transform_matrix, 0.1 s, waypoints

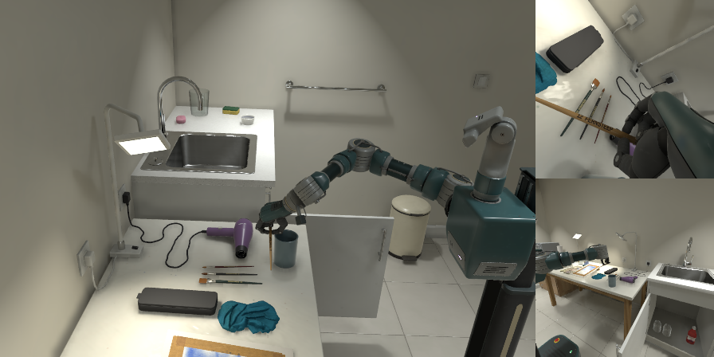R 654 -147 199, 3 -29 -96, 100 -4 4, 0, tips 17 35 106, 19 55 108, 6 44 65, -10 42 58, -22 41 52. Camera 688 1160 1016, -1 -90 -43, -100 0 4
matrix: 0.052 0.998 0.026 0.654 0.957 -0.042 -0.287 -0.147 -0.285 0.040 -0.958 0.199; gripper: 0.000; thumb: 0.017 0.035 0.106; index: 0.019 0.055 0.108; middle: 0.006 0.044 0.065; ring: -0.010 0.042 0.058; little: -0.022 0.041 0.052

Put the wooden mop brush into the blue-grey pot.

matrix: 0.114 0.993 -0.016 0.614 0.756 -0.097 -0.648 -0.247 -0.645 0.062 -0.762 0.249; gripper: 0.001; thumb: 0.018 0.038 0.105; index: 0.020 0.051 0.106; middle: 0.006 0.045 0.065; ring: -0.011 0.042 0.058; little: -0.021 0.041 0.053
